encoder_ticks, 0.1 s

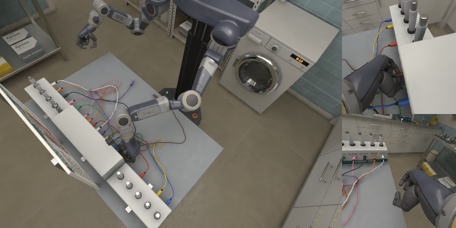R joints 86 38 -52 113 44 -88 34, 442 -400 130, 24 35 -91, 82 -58 0, 10, tips 17 29 107, 17 65 108, 7 44 74, -10 41 66, -21 39 60. L joints 9 73 -68 37 32 -86 136, 709 203 46, 43 -17 -89, 15 -95 26, 1, tips 15 -35 106, 18 -57 108, 7 -45 63, -10 -43 56, -22 -42 51. Torso joints 578. Base. Camera 804 471 982, -41 -26 -88, -68 73 10
3031,2481,1451,3338,2552,1050,2429,10,17,29,107,17,65,108,7,44,74,-10,41,66,-21,39,60,2147,2876,1269,2467,2417,1067,3601,1,15,-35,106,18,-57,108,7,-45,63,-10,-43,56,-22,-42,51,578,0,0,2048

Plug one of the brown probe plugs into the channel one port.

3034,2480,1451,3340,2553,1049,2428,10,17,29,106,18,65,108,7,44,74,-10,41,65,-21,39,60,2173,2868,1257,2508,2421,1071,3581,0,20,-55,94,23,-37,94,7,-45,62,-10,-43,56,-21,-42,51,578,0,0,2048
